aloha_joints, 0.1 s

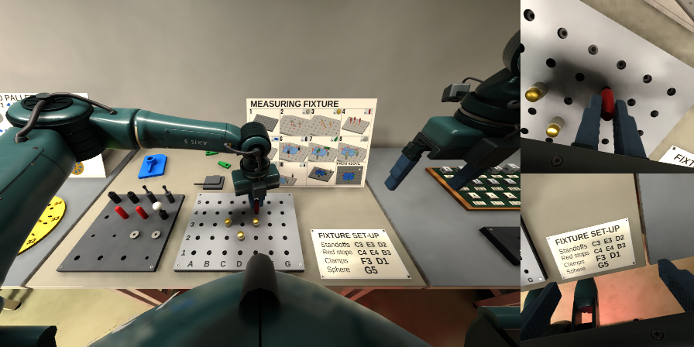R joints 112 75 -88 125 -71 106 -127, 332 -306 243, 0 0 -100, 0 -100 0, 110. L joints 95 17 -103 100 -87 78 -83, 412 11 73, 0 0 -100, 26 -97 0, 15. Torso joints 397. Base. Head 0 44. Camera 111 0 479, 72 0 -69, 0 -100 0
[1.653, 0.293, -1.794, 1.740, -1.527, 1.357, -1.447, 0.13, 1.962, 1.303, -1.529, 2.176, -1.243, 1.851, -2.220, 1.00, 0.397, 0.000, 0.000, 0.000, 0.000, 0.767]

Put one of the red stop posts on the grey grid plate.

[1.648, 0.295, -1.798, 1.741, -1.532, 1.353, -1.447, 0.00, 1.962, 1.303, -1.529, 2.176, -1.244, 1.851, -2.220, 1.00, 0.397, 0.000, 0.000, 0.000, 0.000, 0.767]
